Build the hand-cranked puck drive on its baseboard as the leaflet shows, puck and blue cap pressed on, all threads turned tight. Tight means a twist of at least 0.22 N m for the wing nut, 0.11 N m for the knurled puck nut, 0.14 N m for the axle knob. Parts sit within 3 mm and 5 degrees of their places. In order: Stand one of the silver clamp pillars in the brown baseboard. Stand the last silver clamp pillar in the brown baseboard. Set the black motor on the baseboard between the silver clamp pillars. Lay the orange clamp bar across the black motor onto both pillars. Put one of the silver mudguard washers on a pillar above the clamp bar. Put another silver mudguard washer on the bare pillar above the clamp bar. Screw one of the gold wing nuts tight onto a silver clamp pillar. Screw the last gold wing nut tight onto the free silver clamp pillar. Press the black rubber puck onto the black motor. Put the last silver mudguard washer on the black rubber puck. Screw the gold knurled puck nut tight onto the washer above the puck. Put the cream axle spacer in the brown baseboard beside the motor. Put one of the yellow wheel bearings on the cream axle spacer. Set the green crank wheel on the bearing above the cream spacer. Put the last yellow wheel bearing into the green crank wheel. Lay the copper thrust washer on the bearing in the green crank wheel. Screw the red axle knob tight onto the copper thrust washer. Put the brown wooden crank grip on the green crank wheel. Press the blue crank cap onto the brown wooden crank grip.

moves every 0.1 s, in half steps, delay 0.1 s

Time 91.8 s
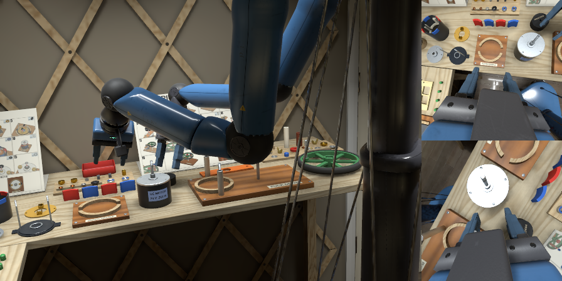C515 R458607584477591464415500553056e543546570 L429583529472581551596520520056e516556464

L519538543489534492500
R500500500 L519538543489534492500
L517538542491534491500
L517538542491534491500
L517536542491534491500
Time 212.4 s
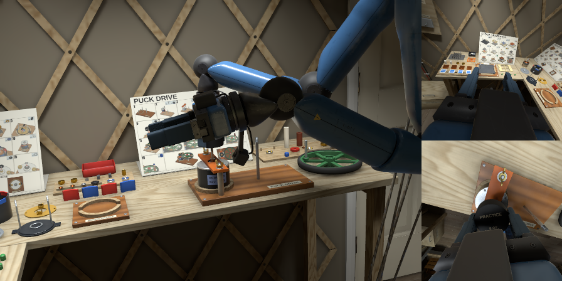C515 R494591584500600500571500570068e569549563 L472544435403520489489500599056e602564449

R502508501
R503510500
R500508500
R500502500500500500500
hold
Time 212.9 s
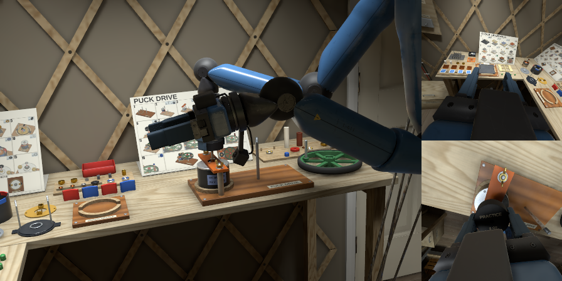C515 R494593584500600500571500570068e570550563 L472544435403520489489500599056e602564449

hold
hold
hold
R500510500
R500522500
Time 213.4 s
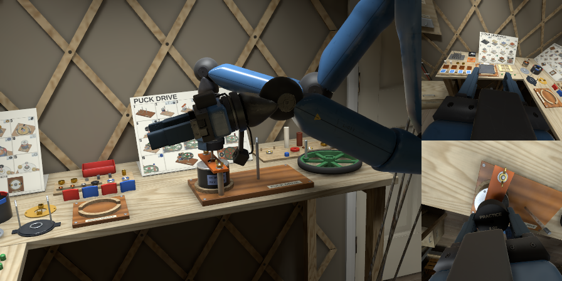C515 R494593584500600500571500570068e570550563 L472544435403520489489500599056e602564449

R501526498
R501524498
R500512500500500500490
R500502500500500500490
R500498500500500500490
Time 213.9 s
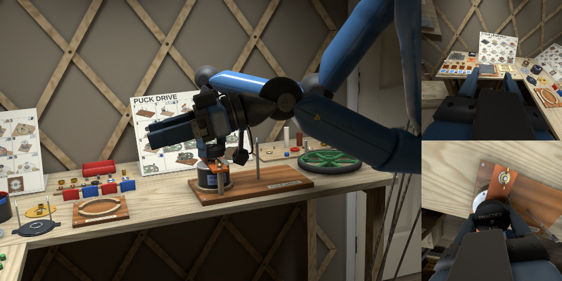C515 R494598584500600500571500570073e571550563 L472544435403520489489500599056e602564449

R501496498500500500490
R500496500500500500490
R500498500
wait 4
R500502500
R500504500
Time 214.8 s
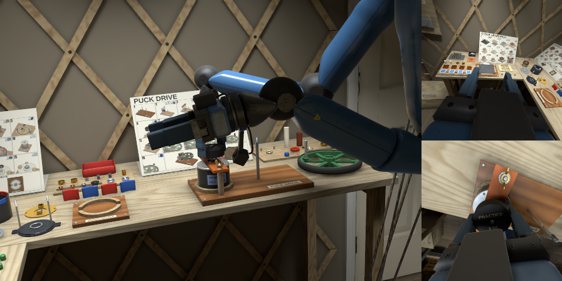C515 R494598584500600500571500570075e570550563 L472544435403520489489500599056e602564449

R500506500
R503506500
R503506500
R500506500
hold
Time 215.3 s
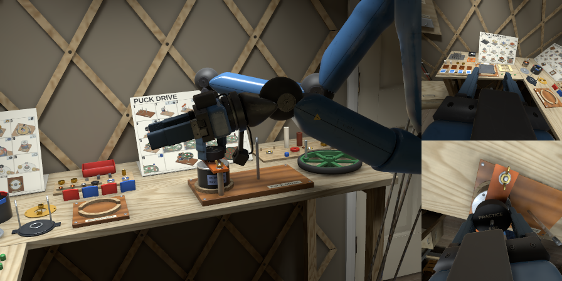C515 R494600584500600500571500570075e571551563 L472544435403520489489500599056e602564449

hold
hold
R500504500
R500510500
R501514498
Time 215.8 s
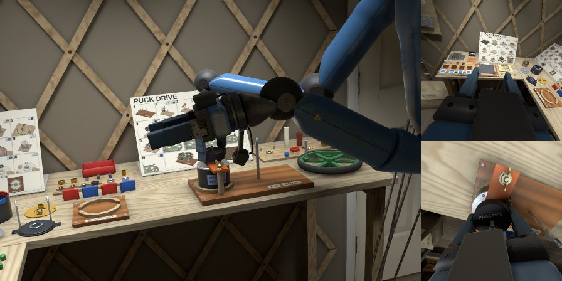C515 R494601584500600500571500570075e571550563 L472544435403520489489500599056e602564449

R501520498
R503526500
R503530500
hold
R501530498
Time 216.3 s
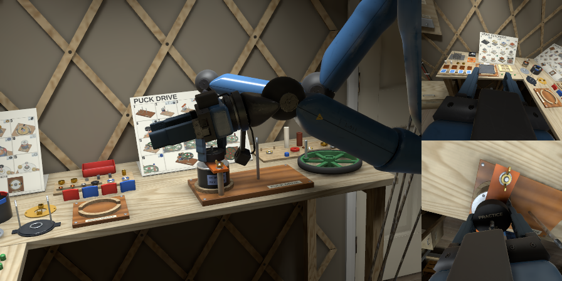C515 R494601584500600500571500570075e570550563 L472544435403520489489500599056e602564449

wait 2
R501520498
R501510498
R501500498
R501492498
hold
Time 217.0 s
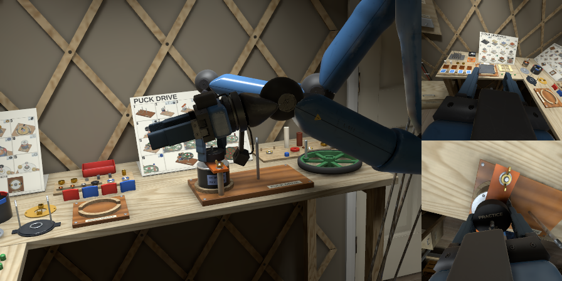C515 R494601584500600500571500570075e571551563 L472545435403520489489500599056e602564449

R501490498
hold
hold
R501496498500500500500
hold
hold
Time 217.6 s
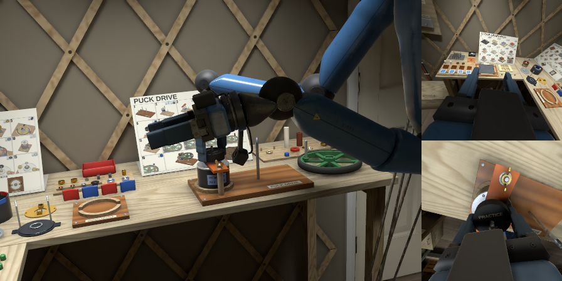C515 R494601584500600500571500570075e571551563 L472544435403520489489500599056e602564449

hold
R501498498
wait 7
R500498500500500500517
hold
hold
hold
R501500498
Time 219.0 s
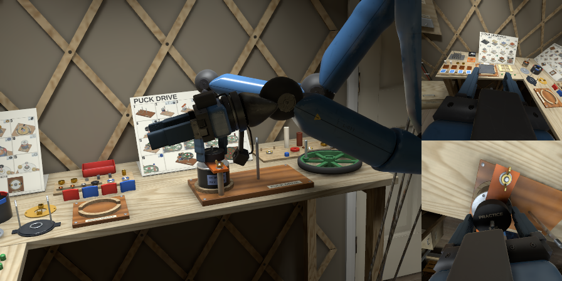C515 R494601584500600500571500570092e571551563 L472544435403520489489500599056e602564449

hold
hold
hold
R502474501500500500460
R502448501500500500460
R502432501500500500460
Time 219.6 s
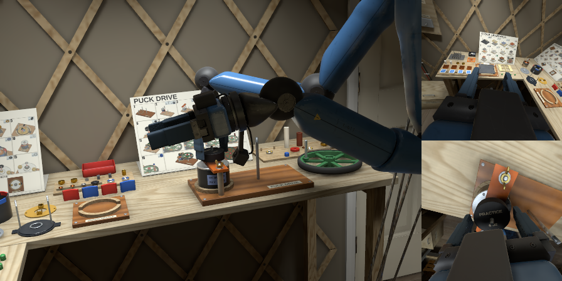C515 R494596584500600500571500570092e570550563 L472544435403520489489500599056e602564449

R508428506500498503500
R529442525503492510460
R552464544505486513462
R569484559506484512500
R581496565505482506500
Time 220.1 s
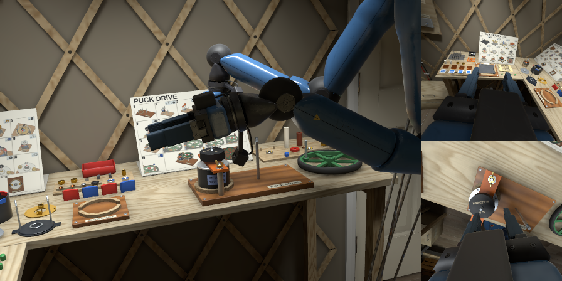C515 R504583592491600503564503577051e579555565 L472544435403520489489500599056e602564449

R586504569506480502500
R585508567506480499500
R586514566505480496500
R586516566505480496500
R585516567505480496500
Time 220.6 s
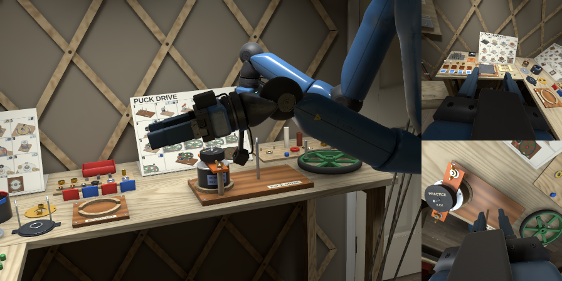C515 R528585611490599506548500588030e594560567 L472544435403520489489500599056e602564449

R585518567503480495500
R586518566505480493500
R586518566503480492500
R584520565500480493500
R584520565499480492500
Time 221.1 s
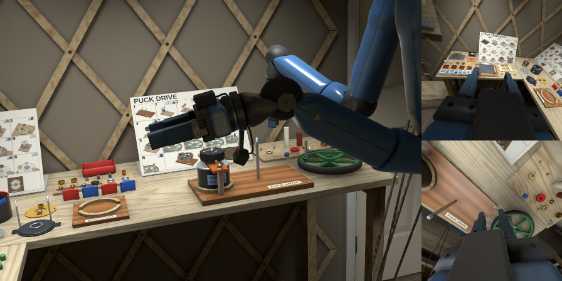C515 R551590629493600506530496595030e603562569 L472544435403520490489500599056e602564449

R586520566499480492500
R586518566497480493500
R585520563495480494500
R585522563495480494500
R583524563496480495500
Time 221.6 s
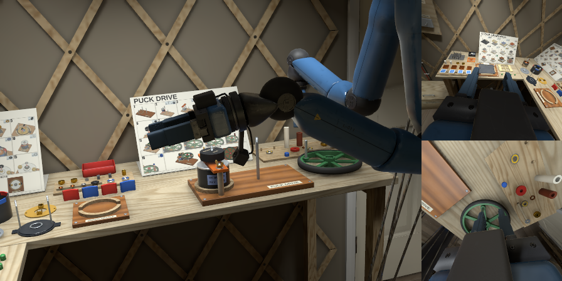C515 R575596647498600501511499599030e607561576 L472544435403520490489500599056e602564449

R583526563498480496500
R581530565501480498500
R579534561500482500500
R578540560500482500500
R573548559501482498500
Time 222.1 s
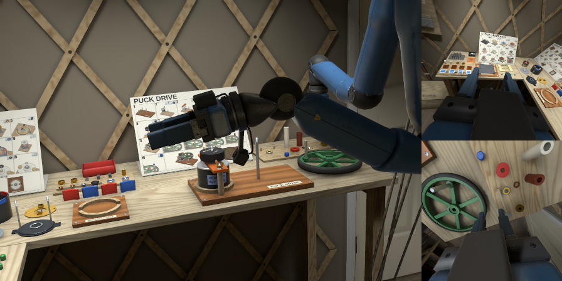C515 R595604662499600499495501600030e611559584 L472544435403520490489500599056e602564449

R563560552501484498500
R552566541503488500500
R530560524503492500500
R510546510
R500524503
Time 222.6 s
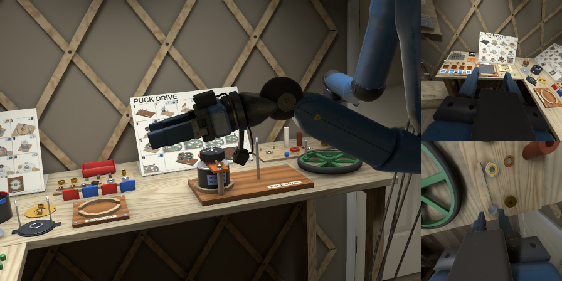C515 R609621673500600499483501599030e616554594 L472544435403520489489500599056e602564449

hold
hold
hold
hold
R499504502
R499508502
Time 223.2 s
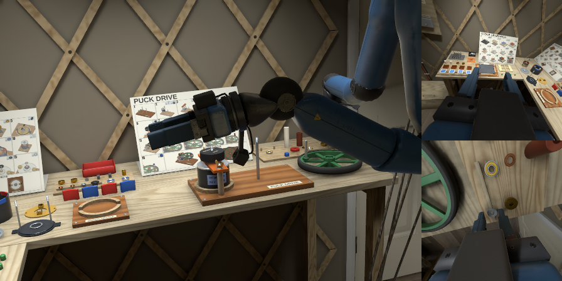C515 R609622673500600500483500599030e616554594 L472544435403520489489500599056e602564449

R499508502
R500506500
R500506500
R500506500
R500506500
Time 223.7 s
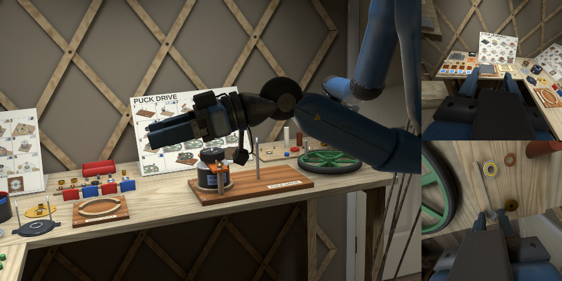C515 R609625673500600500483500599030e616554594 L472544435403520489489500599056e602564449

R500506500
hold
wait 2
R500498500500500500470
hold
hold
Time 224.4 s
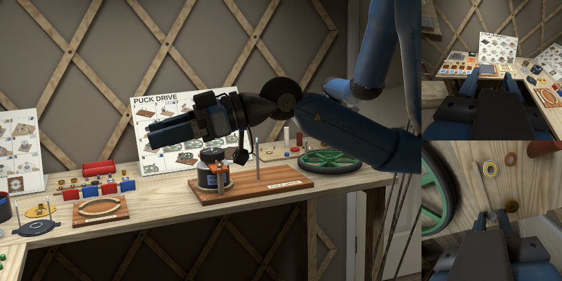C515 R609625673500600500483500599030e616554595 L472544435403520489489500599056e602564449

hold
hold
hold
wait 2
R501480498
R496458495
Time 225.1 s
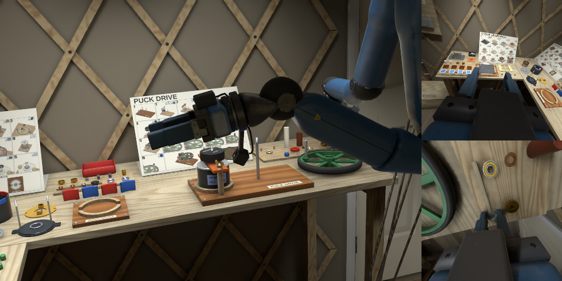C515 R609625673500600500483500599022e616554594 L472544435403520489489500599056e602564449

R478448482
R459446468500502500500
R442452454500504500500
R427460444
R421468439499504502500
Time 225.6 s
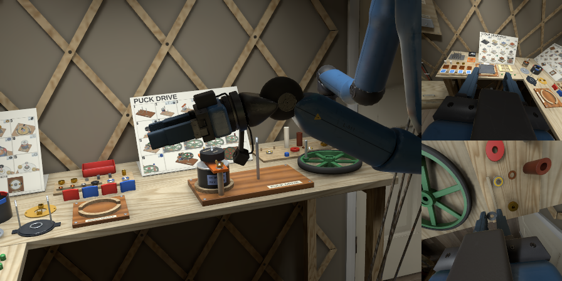C515 R599611665500600501485499599022e612558585 L472544435403520489489500599056e602564449

R419472438
R420476436497504500500
R420478436
R419482438500504500500
R417482437
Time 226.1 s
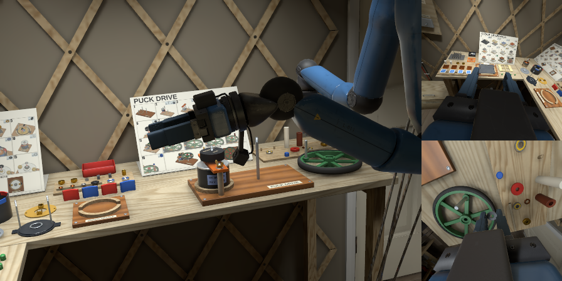C515 R577604648500600500488500599022e607561575 L472544435403520489489500599056e602564449

R419482435499504502500
R419482438
R419484438499504502500
R417486437
R417486437499504502500
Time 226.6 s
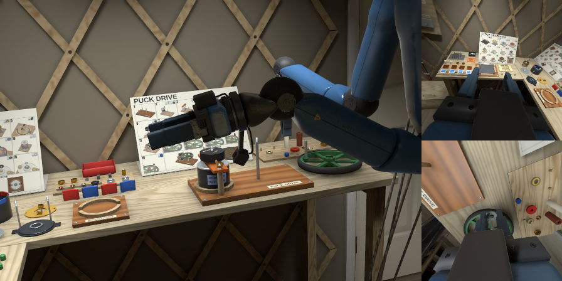C515 R554600630500600500492500600022e602562570 L472544435403520489489500599056e602564449

R419484438
R419482438500504500500
R419484438
R420484436499502502500
R419484438499504502500
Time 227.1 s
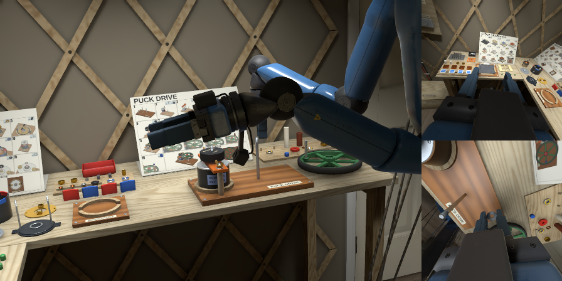C515 R532595613500600501495499600022e593560568 L472544435403520489489500599056e602564449

R419484438
R419484438499504502500
R419482435499504502500
R420482436500504500500
R422484440
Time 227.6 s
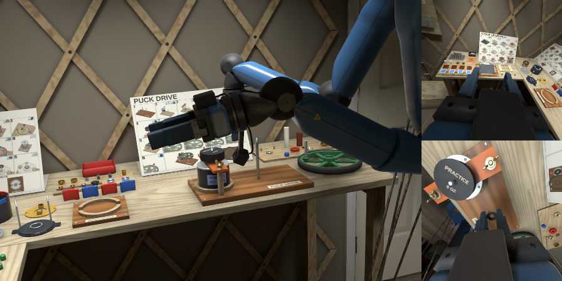C515 R509591595500600500498500600022e578554566 L472544435403520489489500599056e602564449

R431486446499502502500
R449488461499502502500
R469492475
R483496486
R492498494
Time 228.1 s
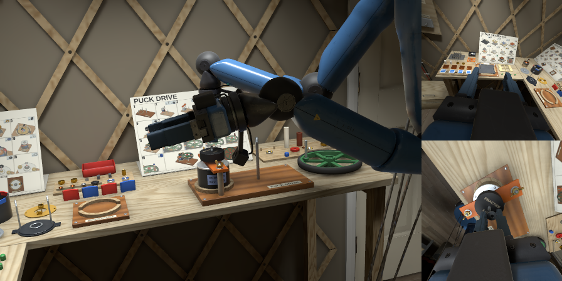C515 R495588584500600500500500600022e569549563 L472544435403520489489500599056e602564449

R497498498
hold
hold
hold
R502502501500502500500
R502506501
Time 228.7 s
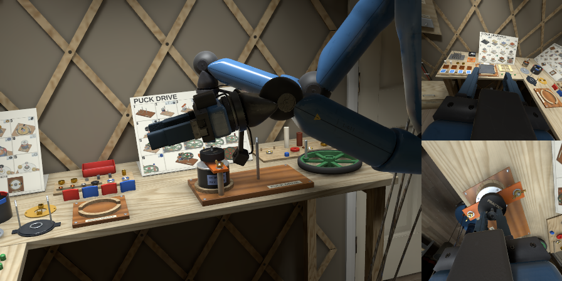C515 R494588584500600500500500600022e569549563 L472544435403520489489500599056e602564449

R502508501
R502508501
R500510500
R500510500
R501510498
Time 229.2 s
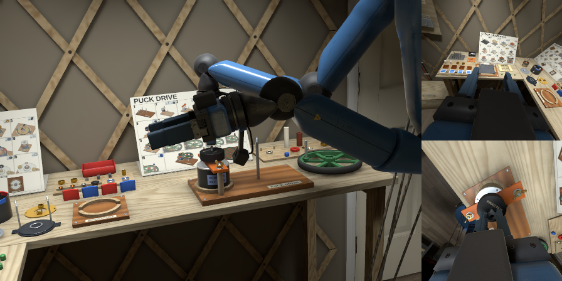C515 R494590584500600500501500600022e569550563 L472544435403520489489500599056e602564449

R501510498
R500510500
R500510500
R502510501
R502510501498500499500
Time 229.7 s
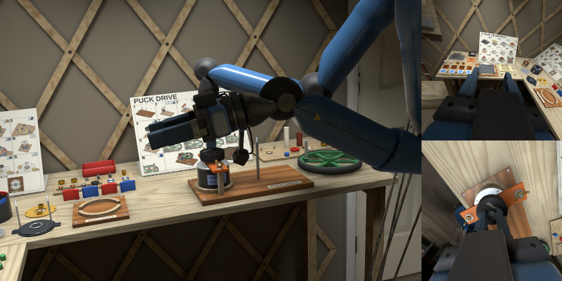C515 R494593584499600500501500600022e570550563 L472544435403520489489500599056e602564449

R500510500
R501508498
R501506498
hold
hold
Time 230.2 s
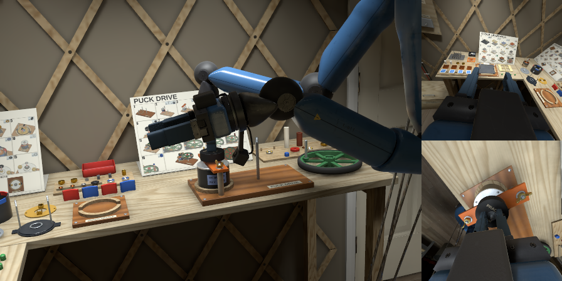C515 R494595584500600499501501600022e570550563 L472544435403520489489500599056e602564449

hold
R502500501500500500510
hold
hold
hold
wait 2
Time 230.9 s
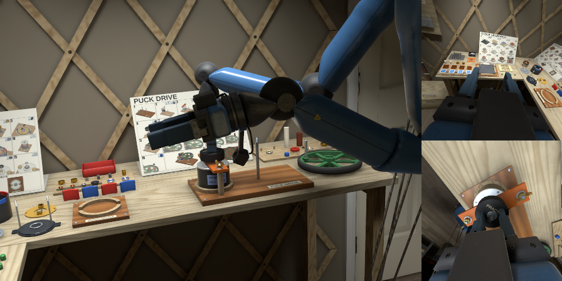C515 R494596584500600500501500600032e570550563 L472544435403520489489500599056e602564449

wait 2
R500478500500500500511
R503460502
R517460514
R535472530
R556490549
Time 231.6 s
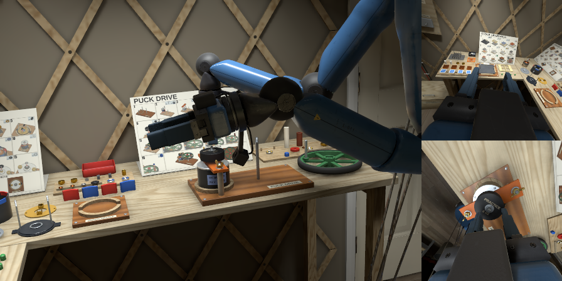C515 R498588587500600500501500600043e572551565 L472544435403520489489500599056e602564449

R570504564
R577514572
R578518573
R580522571
R578524570
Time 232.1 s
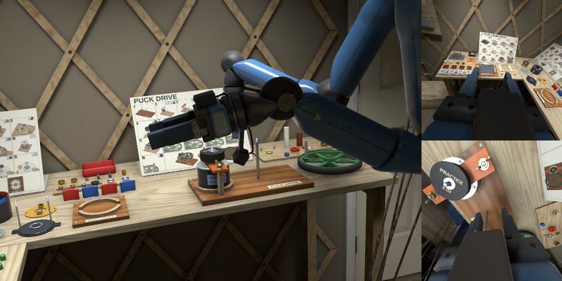C515 R519592606500600499501501600043e585557569 L472544435403520489489500599056e602564449

R578524570
R577524572
R577526572
R576526569
R578526570
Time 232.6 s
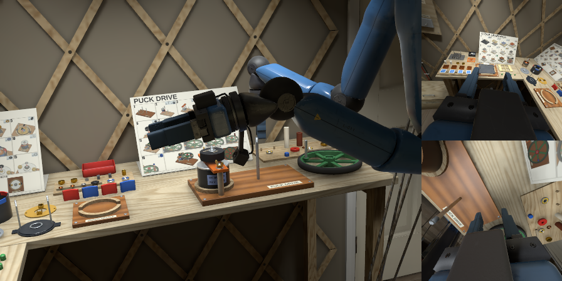C515 R538598624500600499501501600043e594559572 L472544435403520490489500599056e602564449

R578526570
R578526570
R576526569501502498500
R575526570
R575528570
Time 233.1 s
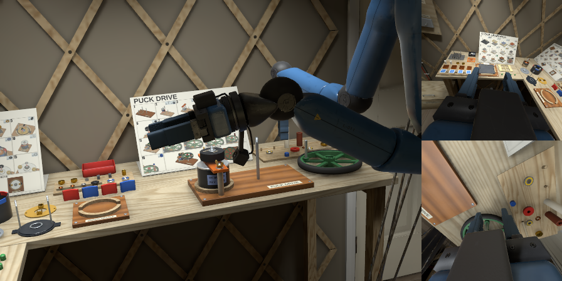C515 R561606645500600499502501600043e602560578 L472544435403520490489500599056e602564449

R577526572
R578526570
R576526569
R575526570
R577524572
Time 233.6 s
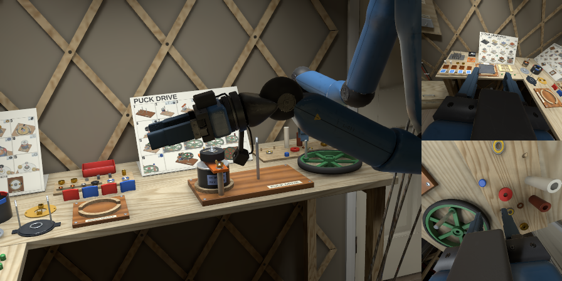C515 R583614664500600499502501600043e607556589 L472544435403520490489500599056e602564449

R578526570
R575526568
R566522562
R548516546
R529510528
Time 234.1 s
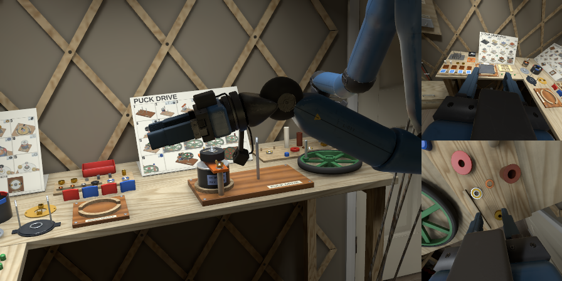C515 R601621681500600499502501600043e612548604 L472544435403520490489500599056e602564449

R515506513
R507502507
hold
R500500500
hold
hold
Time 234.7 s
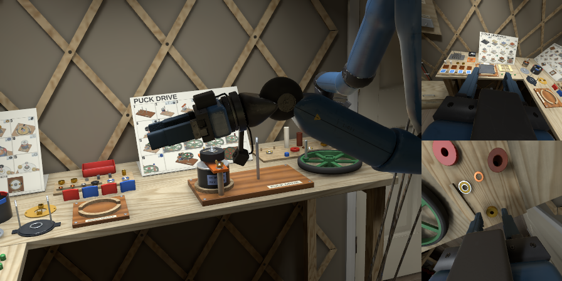C515 R604622683500600500502500600043e613546606 L472544435403520489489500599056e602564449

hold
R500502500
R499506502
R499506502502500501500
R497506500
R500508500
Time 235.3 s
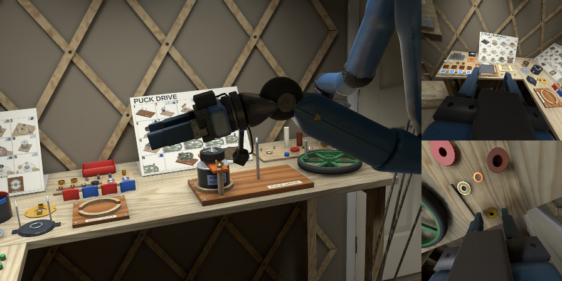C515 R603623684500600500502500600043e613546606 L472544435403520489489500599056e602564449

R500510500
R500510500
R500510500
R500508500
R500508500
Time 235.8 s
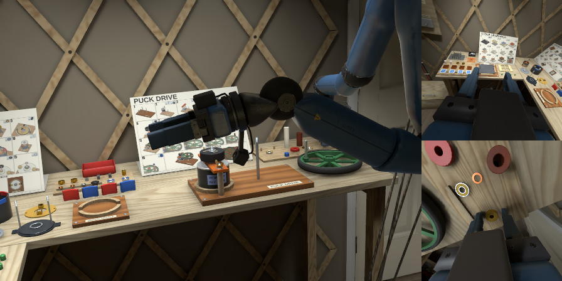C515 R603626684500600500502500600043e613545607 L472544435403520489489500599056e602564449

R500506500
hold
hold
hold
R501498498500500500460
R500498500500500500460
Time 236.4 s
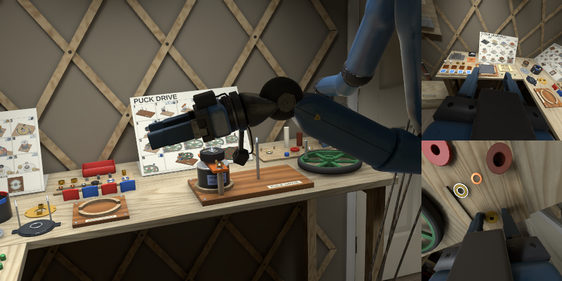C515 R603627684500600500502500600043e613545607 L472544435403520489489500599056e602564449

R500500500500500500460
hold
R500500500500500500460
hold
hold
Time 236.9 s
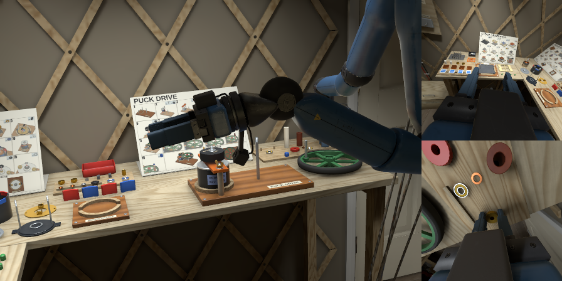C515 R603627684500600500502500600027e612545607 L472544435403520489489500599056e602564449

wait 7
R498480496
R491462491
R472456473500498500500
R452456454500496500500
R437460440500496500500
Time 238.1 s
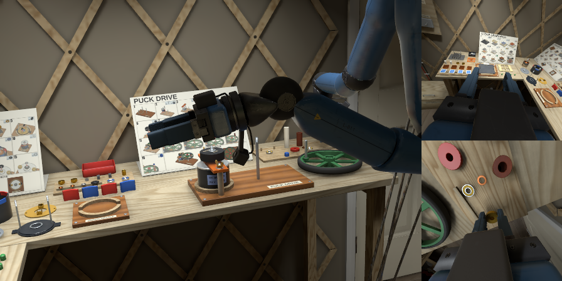C515 R599619680500600501501499600027e611551599 L472544435403520489489500599056e602564449

R429466435498496499500
R425470432497494500500
R424474431499494502500
R425476430499494502500
R425476430
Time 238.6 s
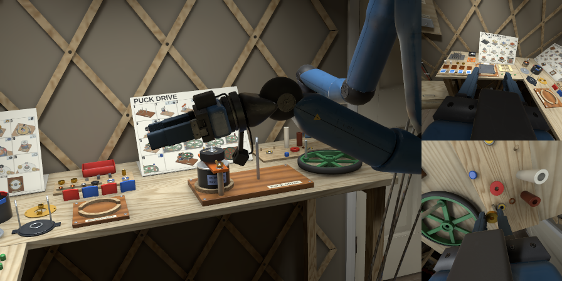C515 R581611664500600501496499600027e607557587 L472544435403520489489500599056e602564449

R424478431500494500500
R425480430500494500500
R425480430497494500500
R424480431497494500500
R424480431500494500500
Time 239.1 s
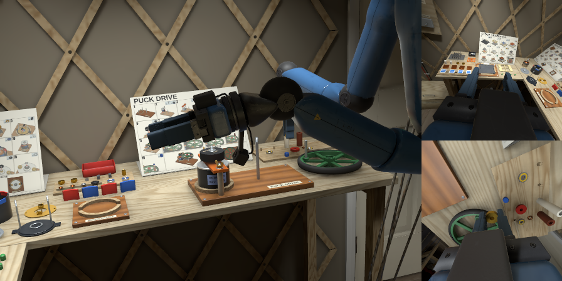C515 R561605644500600501491499600027e602560577 L472544435403520489489500599056e602564449

R427480431500496500500
R427480431499496502500
R424478431499494502500
R424478431499494502500
R425480432499494502500
